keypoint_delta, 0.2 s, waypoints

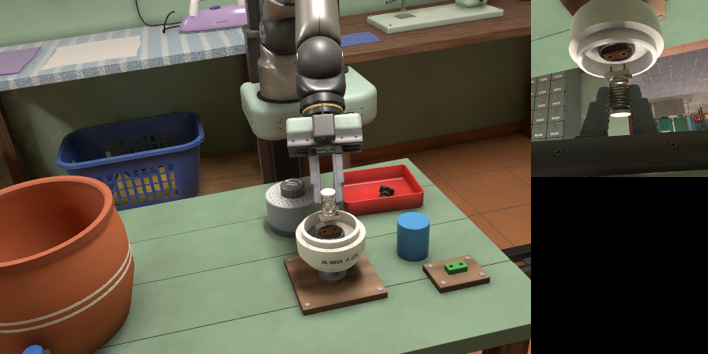R 50 402 675, -4 70 -71, 100 0 -6, 19. Camera 551, -5 47 88, 99 10 0

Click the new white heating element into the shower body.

R500500500517500499482500502
